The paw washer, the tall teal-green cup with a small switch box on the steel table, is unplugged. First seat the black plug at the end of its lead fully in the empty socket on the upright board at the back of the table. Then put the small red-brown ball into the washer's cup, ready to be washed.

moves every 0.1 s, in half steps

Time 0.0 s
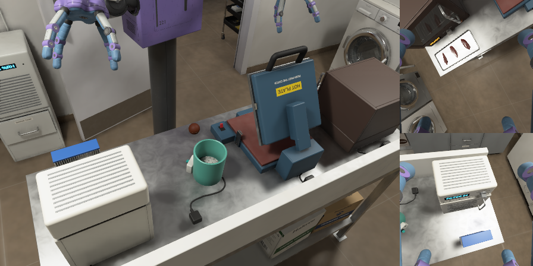C547 R429618426506573432413538533195t500390679i609500679m500609679r391500679 L615655580537590477425514435196t500610679i610500679m500390679r390500679

Rt500501500i499500500m500499500r501500500
R508508497503496497500t500512500i488500500m500488500r512500500
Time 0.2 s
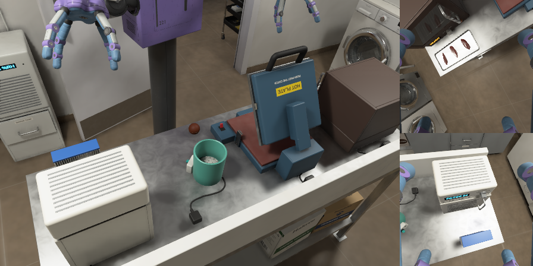C547 R430619426507573432413538533195t500392679i608500679m500608679r392500679 L615655580537590477425514435196t500610679i610500679m500390679r390500679

R520522493509490493500
R531536487515484489500t500510499i489500499m500489499r511500499
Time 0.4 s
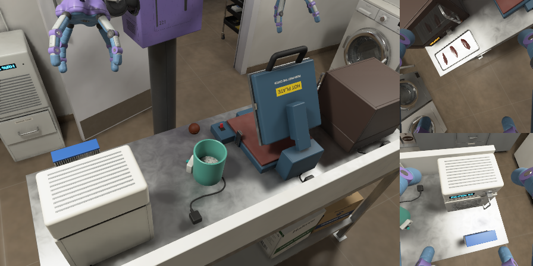C547 R432622425512576436413539530176t500402679i598500679m500598679r402500679 L615655580537590477425514435196t500610679i610500679m500390679r390500679

R542544487519480484500t500506499i490500499m500490499r510500499
R548548487521476480500t500505500i490500500m500490500r510500500
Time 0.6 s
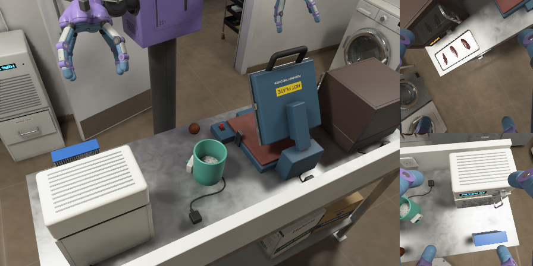C547 R438627424522579443414543526166t500406679i592500679m500592679r408500679 L615655580537590477425514435196t500610679i610500679m500390679r390500679

R551548486522476479500t500505500i495500500m500495500r505500500
R553550487520476478500t500507500i497500500m500497500r503500500
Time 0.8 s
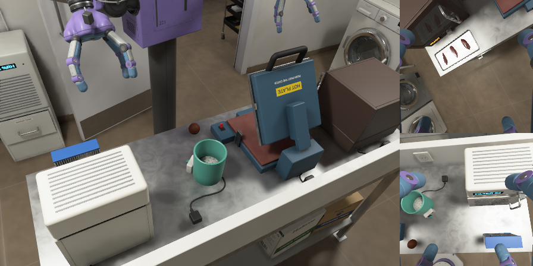C547 R443632423533581452415548522160t500409679i588500679m500588679r412500679 L615654580537590477425514435196t500610679i610500679m500390679r390500679

R556548490517476474500t500507502i482500501m500482501r518500501
R558548491516478472500t500501500i499500500m500499500r501500500
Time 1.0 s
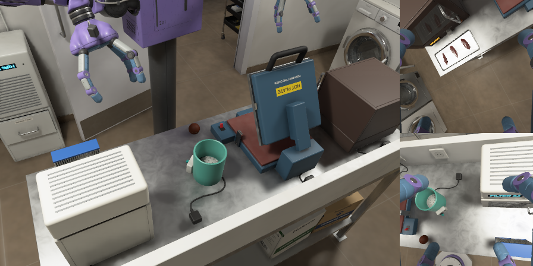C547 R450638422545580461418555518147t500414680i580500679m500580679r420500679 L615655580537590477425514435196t500610679i610500679m500390679r390500679

R556548490516478472500t500505500i491500500m500491500r509500500
R557548493513480473500t500500499i508500499m500508499r492500499
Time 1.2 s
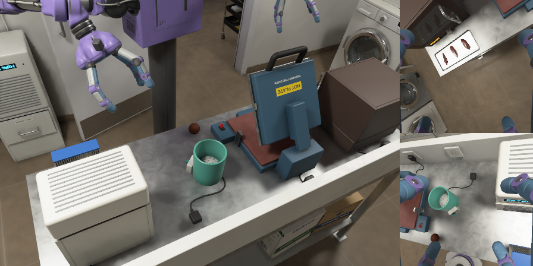C547 R456643421556577469423562515145t500415679i580500679m500580679r420500679 L615655580537590477425514435196t500610679i610500679m500390679r390500679

R557548493512482470500
R559550492511484468500
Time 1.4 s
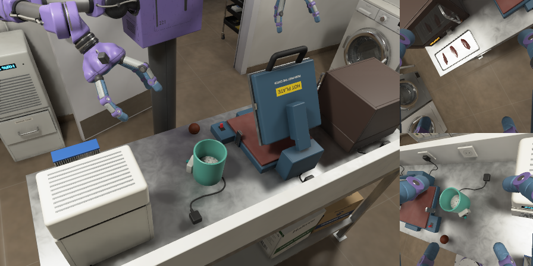C547 R463648421566571476429569513152t500414679i585500679m500585679r415500679 L615655580537590477425514435196t500610679i610500679m500390679r390500679

R561552494508484464500
R560556496506488464500
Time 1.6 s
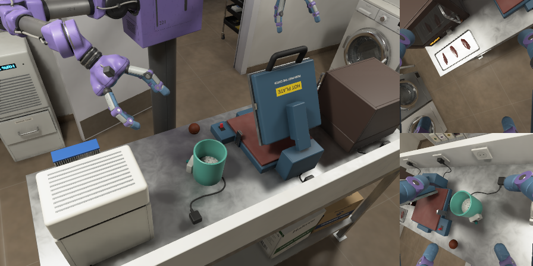C547 R470653421576563482438578511153t500413679i587500679m500587679r413500679 L615655580537590477425514435196t500610679i610500679m500390679r390500679

R556558495506492464500
R555560496503496467500
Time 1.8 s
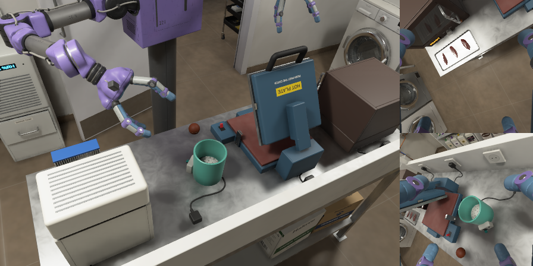C547 R476659420584552486449585511154t500413679i587500679m500587679r413500679 L615655580537590477425514435196t500610679i610500679m500390679r390500679

R553560502501500466500
R547558506500504468500
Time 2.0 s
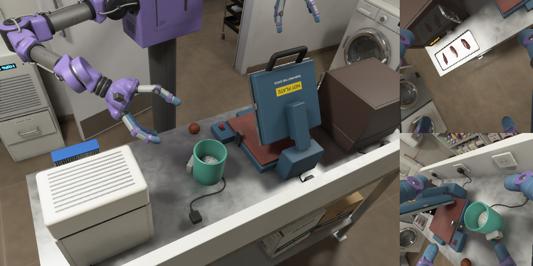C547 R482666421590542486460591512154t500413679i587500679m500587679r413500679 L615655580537590477425514435196t500610679i610500679m500390679r390500679

R538554507500508472500
R532550511499510476500
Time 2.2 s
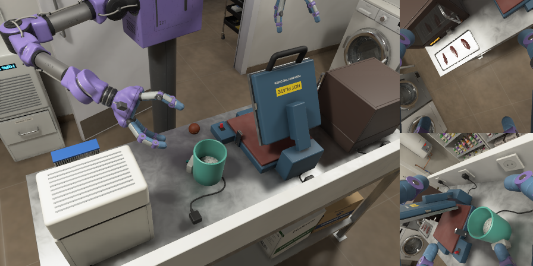C547 R486671421593533483469594513154t500413679i587500679m500587679r413500679 L615655580537590477425514435196t500610679i610500679m500390679r390500679

R529550514498512478500
R527546519497514480500
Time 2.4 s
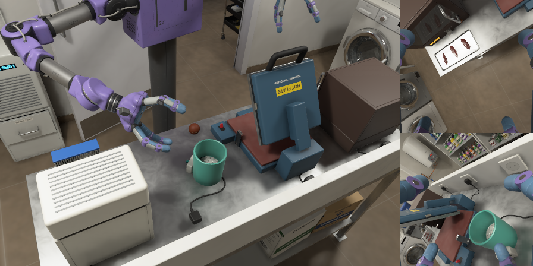C547 R489676423594525478478597513154t500413679i587500679m500587679r413500679 L615655580537590477425514435196t500610679i610500679m500390679r390500679

R523544522498516484500
R522540526498518484500
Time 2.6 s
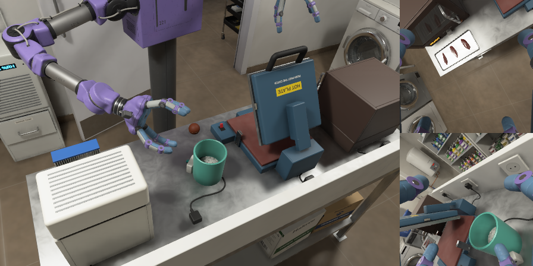C547 R492680425594519472484598513154t500413679i587500679m500587679r413500679 L615655580537590477425514435196t500610679i610500679m500390679r390500679

R519532527497518486500
R513528527498520488500
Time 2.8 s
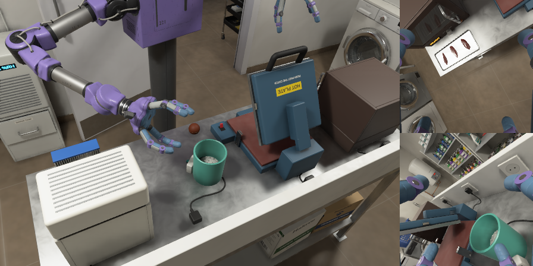C547 R494683427593514466491599513154t500413679i587500679m500587679r413500679 L615655580537590477425514435196t500610679i610500679m500390679r390500679

R510526528499524491500
R505518530500530489500
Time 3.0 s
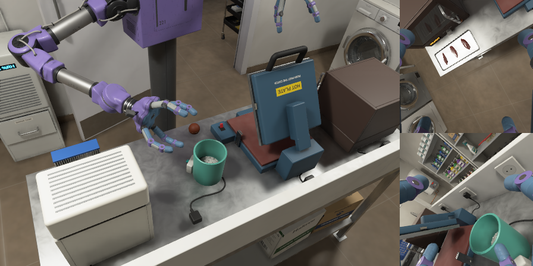C547 R494686430590510457495599514154t500413679i587500679m500587679r413500679 L615655580537590477425514435196t500610679i610500679m500390679r390500679

R500512528504534491500
R495506524506536496500
